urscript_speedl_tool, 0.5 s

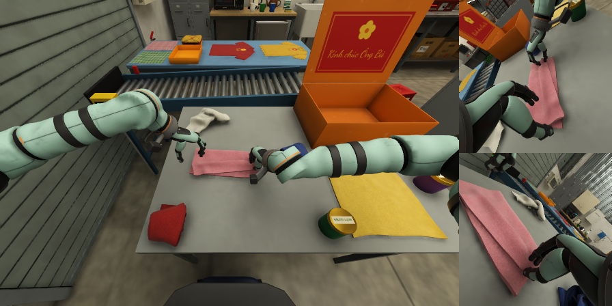R 88 454 324, -9 99 14, -24 -16 96, 14, tips 13 26 105, 18 53 106, 3 53 105. L -122 386 306, -9 99 -13, -86 -14 -50, 51, tips 13 -8 105, 18 -71 105, 4 -72 105. Base. Head 0 36. Camera 474, 0 77 64, 100 0 0

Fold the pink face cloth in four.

speedl(in_tool([0.001, -0.010, 0.000, 0.00, 0.00, 0.00]), a=5) # right
rq_move(255) # right
set_thumb([0.000, 0.014, 0.000]) # right
set_index([0.000, -0.018, -0.001]) # right
set_middle([0.000, -0.012, 0.000]) # right
speedl(in_tool([0.000, 0.000, 0.000, 0.00, 0.00, 0.00]), a=5) # left
rq_move(92) # left
set_thumb([0.000, 0.000, 0.000]) # left
set_index([0.000, 0.000, 0.000]) # left
set_middle([0.000, 0.000, 0.000]) # left
set_base([0.000, 0.000, 0.000])
set_head([0.00, 0.00])
